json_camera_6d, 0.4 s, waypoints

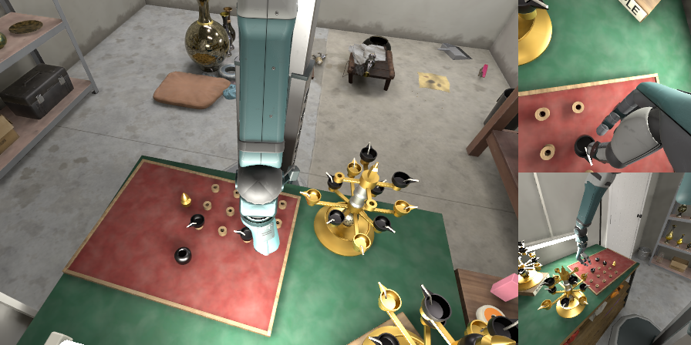R -7 131 670, -26 7 96, 30 96 1, 5, tips 15 32 124, 15 61 126, 7 44 74. Base. Camera 700, 3 -64 -77
{"arm": {"position": [-0.007, 0.131, 0.670], "rotation": [0.918, -0.287, 0.273, 0.295, 0.955, 0.014], "gripper": 0.005, "thumb": [0.015, 0.032, 0.124], "index": [0.015, 0.061, 0.126], "middle": [0.007, 0.044, 0.074]}, "base": [0.000, 0.000, 0.000]}

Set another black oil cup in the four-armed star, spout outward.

{"arm": {"position": [-0.020, 0.146, 0.689], "rotation": [0.908, -0.305, 0.289, 0.315, 0.949, 0.010], "gripper": 0.005, "thumb": [0.015, 0.032, 0.124], "index": [0.015, 0.061, 0.126], "middle": [0.007, 0.044, 0.074]}, "base": [0.000, 0.000, 0.000]}
